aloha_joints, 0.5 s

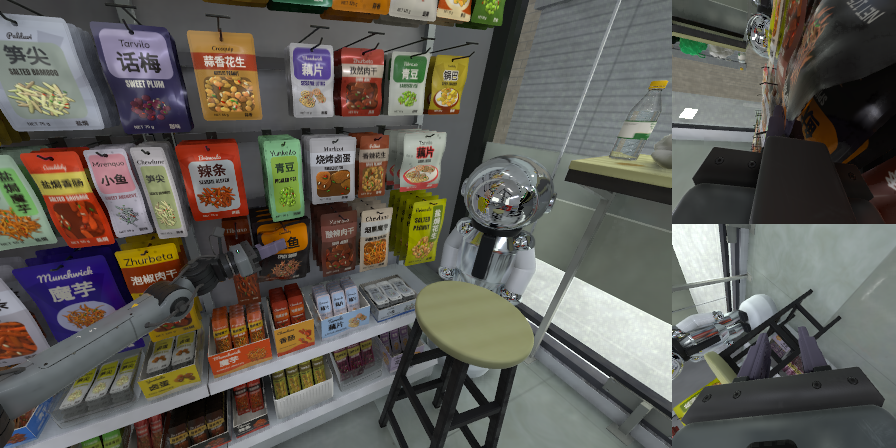R joints 9 -8 16 135 -22 -103 -79, 485 -312 649, 63 -12 -77, -75 14 -64, 40. L joints 79 60 -85 68 13 30 -85, 755 380 851, 78 -61 14, 62 78 -7, 6. Torso joints 33. Base. Head 20 26. Camera 246 31 1198, 85 31 -43, 34 -94 0
[1.384, 1.049, -1.480, 1.189, 0.231, 0.529, -1.483, 0.06, 0.156, -0.136, 0.281, 2.363, -0.376, -1.794, -1.374, 0.43, 0.033, 0.000, 0.000, 0.000, 0.350, 0.450]

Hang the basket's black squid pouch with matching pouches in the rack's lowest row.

[1.385, 1.046, -1.480, 1.187, 0.230, 0.528, -1.483, 0.46, 0.156, -0.136, 0.281, 2.363, -0.376, -1.794, -1.375, 0.43, 0.033, 0.000, 0.000, 0.000, 0.350, 0.451]
